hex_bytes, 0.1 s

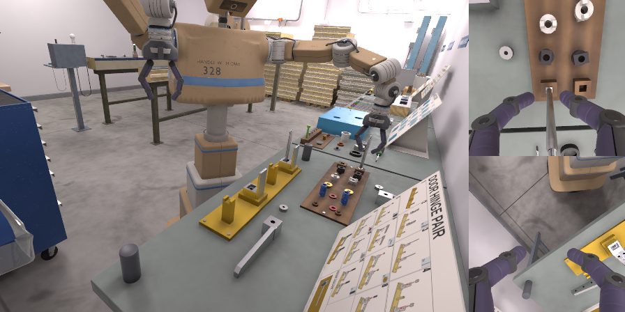R -201 164 747, 0 100 0, 97 0 25, 50, tips 0 -34 146, 0 33 147. L 568 356 926, 0 100 0, -82 0 58, 30, tips 0 23 146, 0 -23 146. Base. Camera 1311, 3 42 91, 100 -8 0

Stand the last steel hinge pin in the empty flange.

8008008008008008009B08008008008008008007E98078137FC8007F0C22800800800800800800800800800
